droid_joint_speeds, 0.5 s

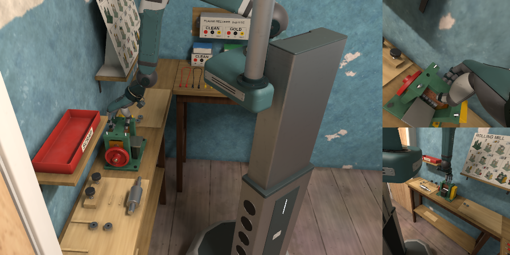R joints -51 60 113 -30 2, 365 406 153, -1 1 -100, 64 76 0, 29, tips 15 24 124, 23 68 125, 6 68 125. Torso joints 936. Base. Camera -622 808 890, 65 -49 -58, -59 -81 2

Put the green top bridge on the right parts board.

[0.01, -0.25, 0.15, 0.10, 0.00, 0.85, 0.000, 0.000, 0.000, 0.000, 0.000, 0.000, 0.000, 0.000, 0.000, 0.000, 0.000, 0.000, 0.000]
